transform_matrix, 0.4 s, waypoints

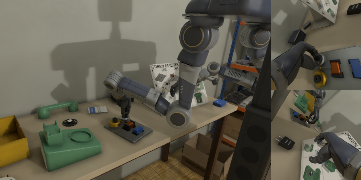R 329 -41 113, 30 20 -93, 36 88 31, 63, tips 14 7 125, 24 85 125, 6 86 126, -9 40 66, -21 39 59. L 399 276 51, 0 1 -100, -58 81 0, 15, tips 16 -31 124, 24 -60 125, 6 -62 125, -10 -43 56, -22 -42 51. Base. Camera -301 748 489, 75 -57 -34, -59 -81 5
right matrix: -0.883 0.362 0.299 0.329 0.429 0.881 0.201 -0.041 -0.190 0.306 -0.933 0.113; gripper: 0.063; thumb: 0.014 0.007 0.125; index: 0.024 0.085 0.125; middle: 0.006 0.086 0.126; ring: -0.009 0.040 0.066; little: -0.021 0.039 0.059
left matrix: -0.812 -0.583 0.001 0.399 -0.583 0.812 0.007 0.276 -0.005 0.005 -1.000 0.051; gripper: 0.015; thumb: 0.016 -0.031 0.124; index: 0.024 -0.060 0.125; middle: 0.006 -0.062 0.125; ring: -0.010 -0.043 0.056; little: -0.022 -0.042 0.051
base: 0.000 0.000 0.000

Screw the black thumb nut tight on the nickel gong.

right matrix: -0.883 0.363 0.297 0.330 0.429 0.881 0.200 -0.041 -0.189 0.304 -0.934 0.113; thumb: 0.015 0.007 0.125; index: 0.024 0.086 0.125; ring: -0.010 0.040 0.066; little: -0.021 0.040 0.060
left matrix: -0.875 -0.484 -0.008 0.399 -0.484 0.875 -0.001 0.275 0.007 0.003 -1.000 0.046; gripper: 0.000; thumb: 0.016 -0.063 0.110; index: 0.021 -0.047 0.120; middle: 0.005 -0.048 0.119; ring: -0.011 -0.042 0.056
